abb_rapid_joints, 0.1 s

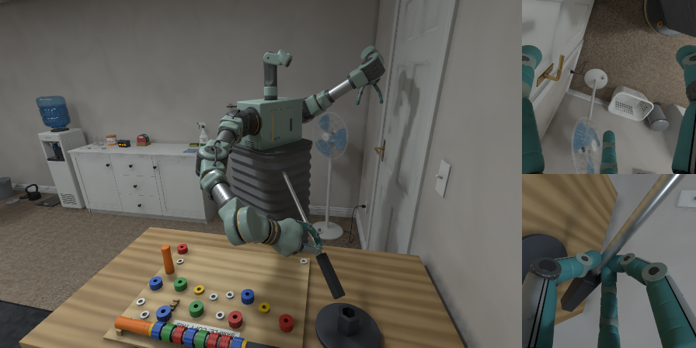R joints 78 53 -95 43 -49 92 83, 600 -375 235, 25 83 -49, 62 26 74, 4, tips 0 -18 146, 5 3 145, -5 2 145. L joints 123 17 61 98 11 127 99, 189 577 510, 0 0 -100, 0 -100 0, 142, tips 0 82 147, 71 -41 147, -71 -41 147. Torso joints 505. Base. Camera 963 -871 671, -72 60 -35, 65 75 -4
T_ROB_R: MoveAbsJ [77.9,53.2,-95.4,42.7,-48.8,92.3,82.5], vmax, fine, tool0;
T_ROB_R: g_MoveTo 3.5;
T_ROB_R: Set_thumb [0.0,-18.0,145.8];
T_ROB_R: Set_index [5.2,3.2,144.8];
T_ROB_R: Set_middle [-4.5,2.5,144.9];
T_ROB_L: MoveAbsJ [122.7,16.5,61.4,98.0,11.2,126.5,99.3], vmax, fine, tool0;
T_ROB_L: g_MoveTo 142.1;
T_ROB_L: Set_thumb [0.0,82.0,146.6];
T_ROB_L: Set_index [71.1,-41.1,146.5];
T_ROB_L: Set_middle [-71.1,-41.1,146.5];
Set_torso [505.3];
Set_base [0.0,0.0,0.0];

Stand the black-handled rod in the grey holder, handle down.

T_ROB_R: MoveAbsJ [75.9,52.5,-92.8,41.3,-42.4,87.5,94.1], vmax, fine, tool0;
T_ROB_R: g_MoveTo 21.6;
T_ROB_R: Set_thumb [0.0,5.6,131.7];
T_ROB_R: Set_index [-21.9,-12.6,121.3];
T_ROB_R: Set_middle [22.5,-13.3,120.0];
Set_base [0.0,0.1,0.0];
